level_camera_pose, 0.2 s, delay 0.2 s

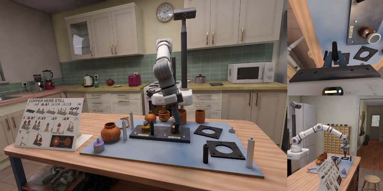R 134 243 598, 24 97 -7, 25 1 97, 18. Base. Camera 402, -1 20 98, 100 7 0
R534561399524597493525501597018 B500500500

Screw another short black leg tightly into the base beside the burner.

R510562418528596511478496597010
